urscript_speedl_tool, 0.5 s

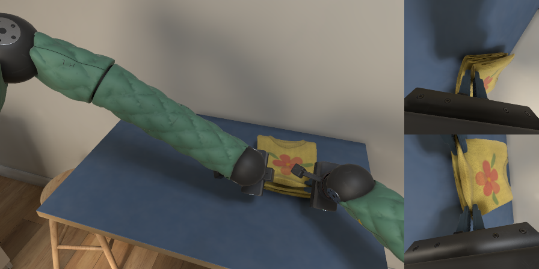R 289 607 551, -4 75 66, 19 -65 74, 7. L 167 608 588, 36 74 56, 19 -65 74, 7. Camera 669, 0 61 79, 100 0 0

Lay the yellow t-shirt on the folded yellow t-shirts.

speedl(in_tool([-0.001, 0.016, 0.001, 0.00, 0.00, 0.01]), a=5) # right
rq_move(162) # right
speedl(in_tool([0.000, 0.015, 0.000, 0.01, 0.00, 0.00]), a=5) # left
rq_move(162) # left
